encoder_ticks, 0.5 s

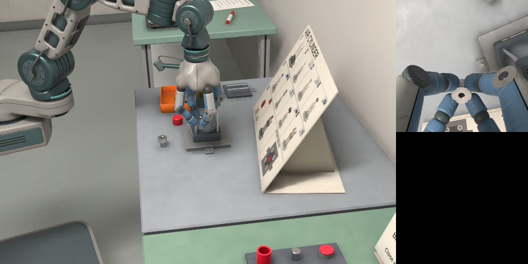R joints 40 3 26 80 0 73 -50, 505 -403 127, 1 0 -100, 99 13 1, 17, tips 0 -18 156, 17 0 156, 0 19 156, -19 0 156. Torso joints 525. Base. Camera 98 -1490 767, 30 81 -51, 93 -37 -4
2503,2084,2347,2962,2044,2879,1479,17,0,-18,156,17,0,156,0,19,156,-19,0,156,525,0,0,2048

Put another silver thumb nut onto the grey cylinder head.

2423,2081,2416,2720,2061,3054,1736,2,0,-2,147,-9,0,139,0,-7,140,7,0,140,525,0,0,2048
